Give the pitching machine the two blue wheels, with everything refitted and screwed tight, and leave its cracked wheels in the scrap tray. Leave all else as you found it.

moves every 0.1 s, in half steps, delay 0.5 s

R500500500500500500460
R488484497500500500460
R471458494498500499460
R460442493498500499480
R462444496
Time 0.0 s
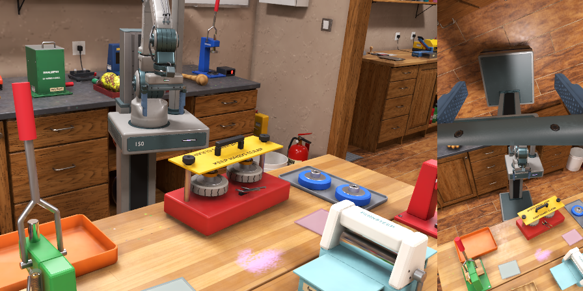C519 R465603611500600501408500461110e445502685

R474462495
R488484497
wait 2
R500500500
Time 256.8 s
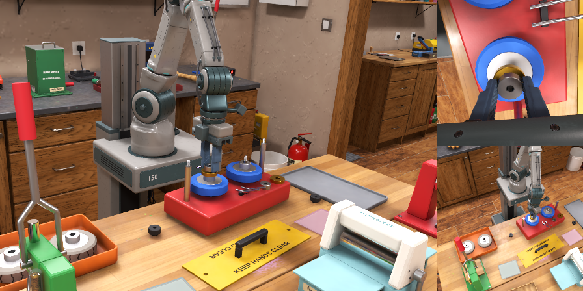C519 R504617535500600500546500411031e481505602

R500502500500612500500
R500502500501610498500e538510514
R500502500501610498500
R500502500500610500500
R499502502500610500500e551522518
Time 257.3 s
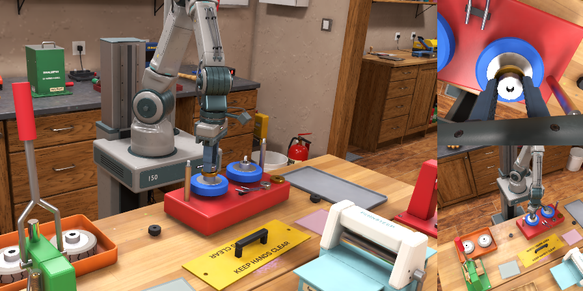C519 R504617535500600500447500415031e486507604

R499502502500612500500
R499502502500612500500
R499504502500610500500e564538518
R499504502500610500500
R499504502500610500500
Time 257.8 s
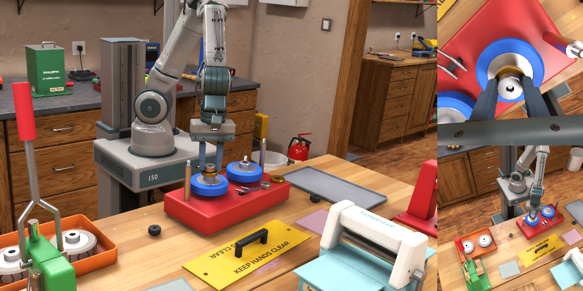C519 R504617535500600500400500504031e498511609

R499504502500610500500e567550512
R499504502500610500500
R499504502500610500500
R499504502500606500500e557558505
R499504502500584500500
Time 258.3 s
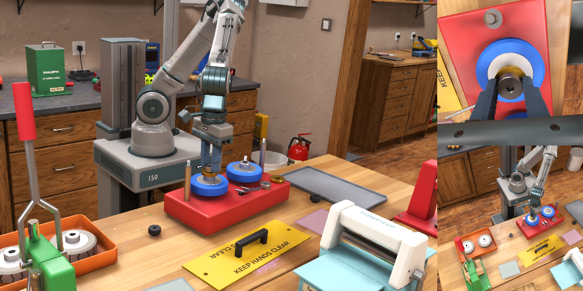C519 R504617535500600500453500588031e514520614

R499504502500558500510
R499504502500530500500
hold
hold
R498502499502492501500
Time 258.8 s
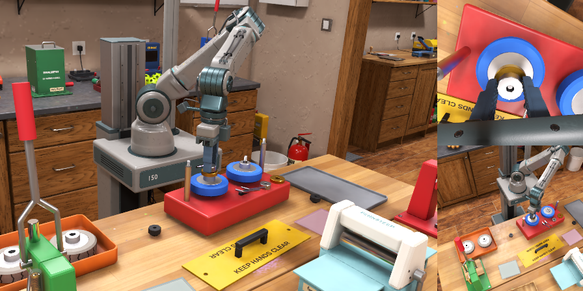C519 R504617535501600500549500587031e529534616

R500502500500454500500
R500500500500412500500
R498498499500392500500e451448497
R498498499500390500500
R500498500500390500500
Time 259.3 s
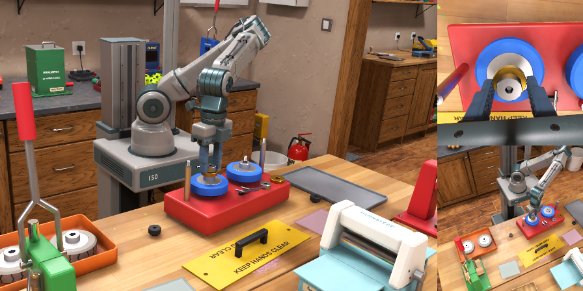C519 R504617535501600500564500576041e530536616

R500498500500390500500
R501498498500390500500e439456487
R501498498500390500500
R500500500500390500500
R500500500500390500500e441468482
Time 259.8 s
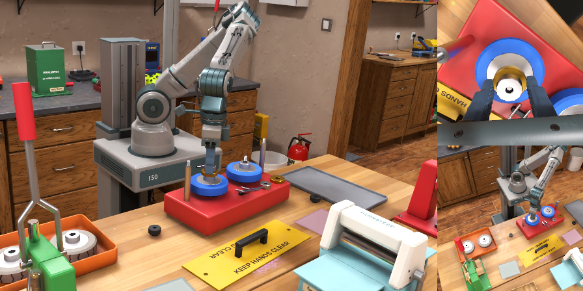C519 R504617536500600500485500599041e517522614

R500498500500390500500
R500498500500390500500e450478484
R500500500500390500500
R500500500500390500500
R500498500500390500500
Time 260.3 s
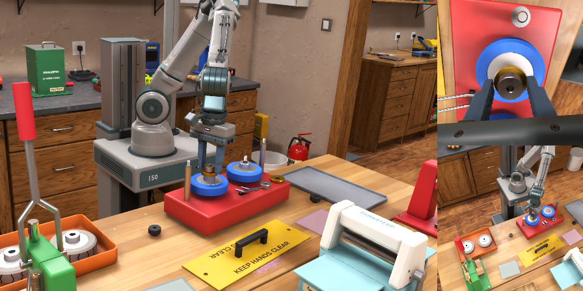C519 R504617535500600500407500536041e500512609

R498498499500390500500e472492488
R500500500500390500500
R502500501500390500500
R500500500498390499500
R500500500498390499500
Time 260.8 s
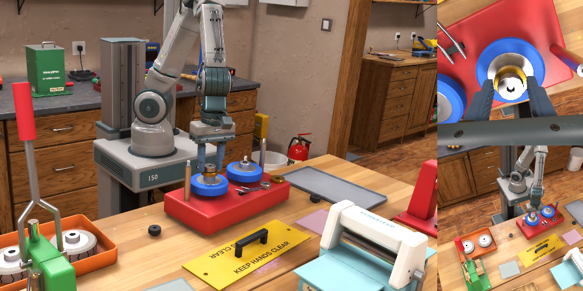C519 R504617536500600500422501438041e487507604

R500500500499390502500
R500500500499388502500e493498496
R500500500500388500500
R500500500500390500500
R499498498500390500500
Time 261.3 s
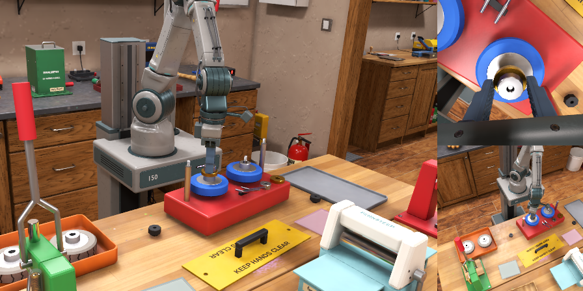C519 R504617536501600500514500401041e480505601

R500498500500394500500
R500500500500416500500
R500500500500444500500
R500500500500472500500
hold
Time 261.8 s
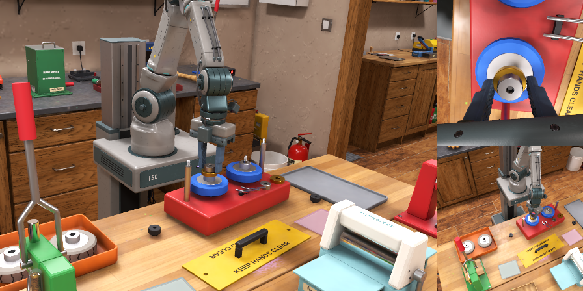C519 R504617535500600500593500463041e477505600

hold
R500500500500500500460
hold
hold
hold
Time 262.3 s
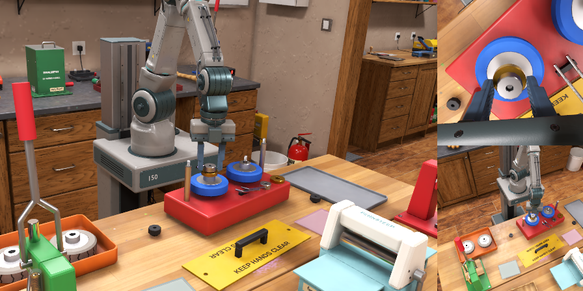C519 R504617535500600500598500519041e476505599

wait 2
R500500500500542500500
R500500500500582500500
R500500500500596500500e514502508
R500500500500596500500
R500500500500596500500
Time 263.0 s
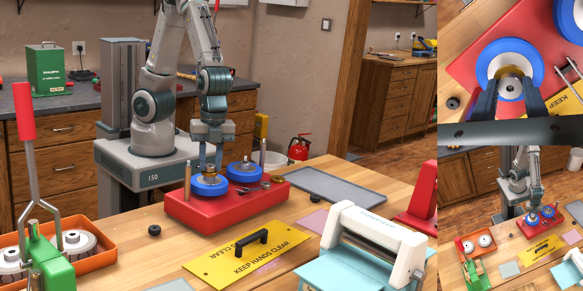C519 R504617535500600500598500519030e476505599

R500500500501596498500
R500500500500598500500
R500500500500598500500
R500500500501596498500e518504509
R500500500500596500500
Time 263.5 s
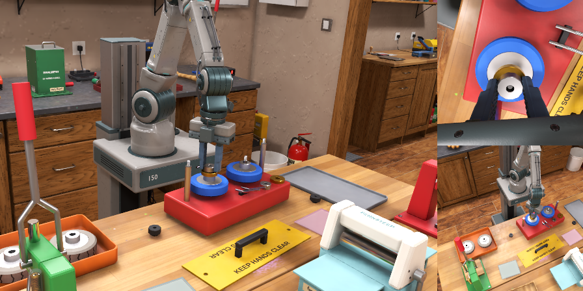C519 R504617535500600500584500446030e479505600

R500500500500596500500
R500500500500596500500
R500500500500598500500
R500500500500596500500e526506511
R500500500500590500500
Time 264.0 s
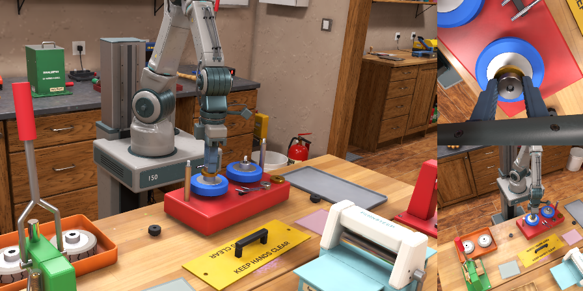C519 R504617535500600501509501400030e483506602

R500500500500584500500
R500500500500574500500
R500500500500566500500e526508511
R500500500500562500500
R500500500500560500500
